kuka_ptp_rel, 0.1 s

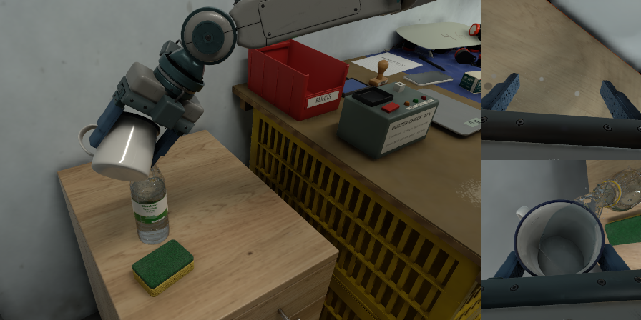R joints 5 51 54 67 -36 -117, 532 -776 255, 60 -18 -78, -78 10 -62, 81. L joints 31 0 91 0 -95 -151, 711 238 438, 45 0 -89, 44 -87 22, 110. Torso joints 892. Camera 658 -304 569, -47 -67 -58, -83 55 5

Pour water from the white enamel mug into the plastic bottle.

R: PTP_REL {A1 0.00, A2 0.06, A3 -0.34, A4 1.32, A5 0.19, A6 -0.93}
R: GRIP(71.1)
